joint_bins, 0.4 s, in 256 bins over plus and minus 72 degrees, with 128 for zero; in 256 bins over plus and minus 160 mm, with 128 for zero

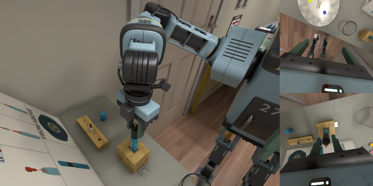R joints -30 119 51 102 108 -85 -138, 462 -389 171, -1 0 -100, 15 99 0, 35. L joints 142 3 -97 79 -57 92 -105, 429 -52 291, 0 0 -100, 0 -100 0, 110. Torso joints 465. Base. Camera 714 -219 547, -66 -43 -62, -60 80 7

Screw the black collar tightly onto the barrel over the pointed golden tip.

127 127 130 128 127 127 81 80 128 128 128 128 128 128 128 255 128 128 128 128
